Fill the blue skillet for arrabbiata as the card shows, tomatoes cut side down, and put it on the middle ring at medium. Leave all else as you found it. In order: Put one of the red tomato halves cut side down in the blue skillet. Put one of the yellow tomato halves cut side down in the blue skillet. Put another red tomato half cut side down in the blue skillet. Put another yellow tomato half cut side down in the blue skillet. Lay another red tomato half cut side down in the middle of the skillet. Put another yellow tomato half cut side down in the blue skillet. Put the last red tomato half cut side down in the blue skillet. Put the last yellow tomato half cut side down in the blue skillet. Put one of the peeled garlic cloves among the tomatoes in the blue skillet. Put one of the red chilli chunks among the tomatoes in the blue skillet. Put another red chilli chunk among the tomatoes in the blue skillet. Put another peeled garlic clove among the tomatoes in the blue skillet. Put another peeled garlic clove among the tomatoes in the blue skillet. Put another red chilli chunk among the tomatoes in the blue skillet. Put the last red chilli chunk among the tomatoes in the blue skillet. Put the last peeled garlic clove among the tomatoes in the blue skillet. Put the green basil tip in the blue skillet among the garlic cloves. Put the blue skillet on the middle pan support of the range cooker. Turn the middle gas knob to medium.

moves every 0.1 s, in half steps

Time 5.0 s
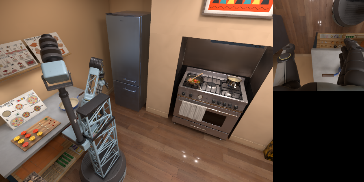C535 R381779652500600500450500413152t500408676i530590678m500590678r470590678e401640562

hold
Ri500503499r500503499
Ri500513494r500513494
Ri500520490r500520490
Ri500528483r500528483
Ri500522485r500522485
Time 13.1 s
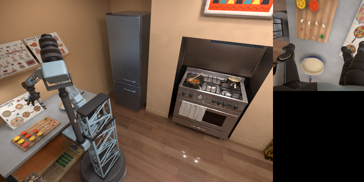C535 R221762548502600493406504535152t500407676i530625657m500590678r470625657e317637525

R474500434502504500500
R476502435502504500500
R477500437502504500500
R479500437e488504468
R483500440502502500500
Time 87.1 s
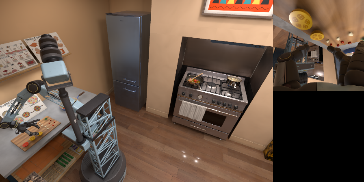C535 R232802494560575529460496591059t500457676i530624658m500540678r470624657e270676516

hold
hold
hold
hold
hold
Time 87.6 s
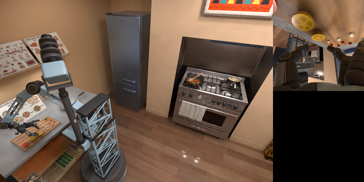C535 R231802494560575529460497592059t500457676i530624658m500540678r470624657e269677516

R500512500
R500528500
R500544500
R500550502
R502540502
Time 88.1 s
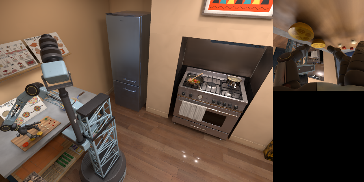C535 R231812494560574529460497592059t500457676i530624658m500540678r470624657e266682515

R500526500500500500500
R500510500
hold
hold
Rt500502500m500498500
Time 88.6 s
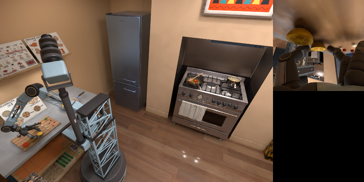C535 R231814494560574529460497592059t500458676i530624658m500540678r470624657e265684515

Rt500505500m500494500
Rt500508500m500491500
Rt500511500m500489500
Rt500510500m500494500
Rt500501500m500497499
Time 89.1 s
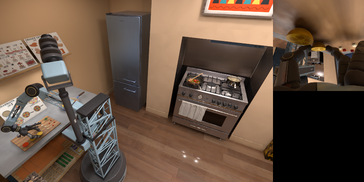C535 R231814494560574529460497592045t500465676i530624658m500534679r470624657e265684515

Rt500500499i500498502m500495498r500495504
Ri500496503m500493498r500493506
Rt500504499i500495504m500492498r500493506
Ri500496503m500494499r500493505
Ri500494504r500493505
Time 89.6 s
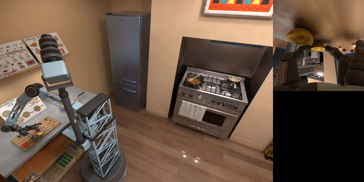C535 R231814494560574529460497592045t500464676i530618662m500532678r470615664e265684515

hold
R502492498497492508500i500494504r500497503
R504484498492480517500
R508476497482466530500e556418519
R508478499475456539500i500498501r500501499e577400529
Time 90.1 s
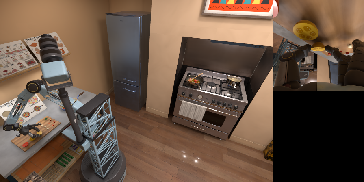C535 R232811493543585531445497584044t500464676i530612667m500532678r470612668e271675516

R510480501469450543500r500503498e590398539
R510484501465448542500e595408548
R508488503461448538500r500501499e592424559
R508490503460450533500r500502498e586436553
R507494505460454527500e574448539
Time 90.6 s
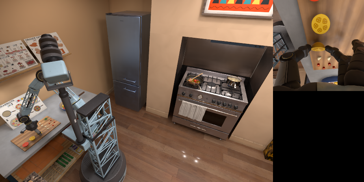C535 R233808493500599510414495551044t500464676i530610667m500532678r470615665e293653528

R505496505463460522500r500499501e558466539
R501498506464464516500r500496503e542486555
R499498508466466512500r500496502e531504576
R499498508469470510500r500500499e521520593
R499500506469472508500r500499500e515534607
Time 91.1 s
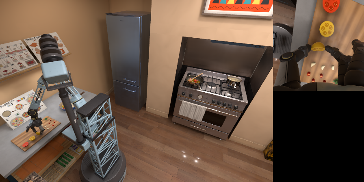C535 R233807494489598483403494525044t500464676i530610667m500532678r470612667e304650542

R499502506469472506500e512546614
R497502506467470504500e511564626
R497502506466468502500e508580632
R497502508464466502500e507590628
R495504507460464499500e498600615
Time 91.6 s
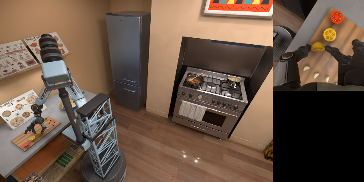C535 R233807495496587451400492495044t500464676i530610667m500532678r470611667e307665572

R493506505456460497500e484608597
R493508505455458493500e469608571
R493510507457458491500e453602541
R491512511461462489500e442590515
R488514517473474491500e455566507
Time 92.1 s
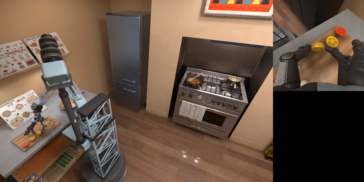C535 R232809496523564427408491463044t500464676i530610667m500532678r470611667e298690586

R487514525485488494500e475546509
R488510531e493528511
R486508533
R486510531502502500500
R486510529508502501500
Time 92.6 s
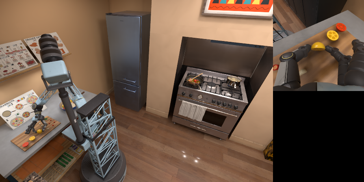C535 R229812504525561425408491461044t500464676i530610667m500532678r470611667e295697589

R489508527519502506500
R489504521533502512500
R494496513542502517500
R499490510544502517500
R507476523537498514500
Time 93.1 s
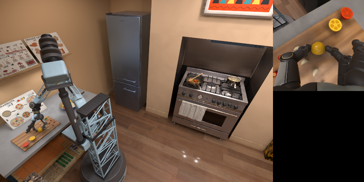C535 R227812509516584447409492460044t500464676i530610667m500532678r470611667e296679576

R517460542523490511500
R532454570511480507500
R543460592504474502500
R548468602500470502500
R550476607498468502500
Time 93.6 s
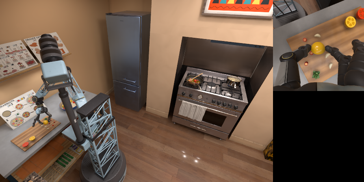C535 R236802530520588457419490442044t500464676i530610667m500532678r470611667e309667575

R551482609498466500500
R551486611498466500500
R551488609498466500500e542510539
R553490609498468500500
R553492611498468500500
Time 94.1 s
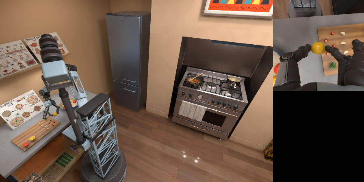C535 R249799556529588462438488423044t500464676i530610667m500532678r470611667e321668585

R553494609498466500500
R553496609498466500500
R551496609498466500500
R551498609498466498500
R551498609498466498500e531516530
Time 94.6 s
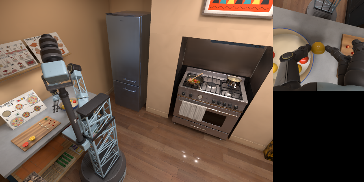C535 R264797588539588472466485407044t500464676i530610667m500532678r470611667e330669592

R553502609498468500500
R553502611498468500500
R553504609498466500500
R552506607498466500500
R550508601498468498500e525520523
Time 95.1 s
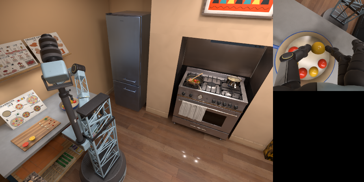C535 R277798614545587481492483402044t500464676i530610667m500532678r470611667e338673599

R545510592500472498500e523520523
R532514568500480500500
R521512543500486500500
R510508519
hold
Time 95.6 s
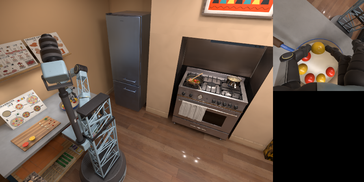C535 R285801630547587488508482402044t500464676i530610667m500532678r470611667e342677603

hold
hold
hold
R494512497505504491500
R491526495511510479500
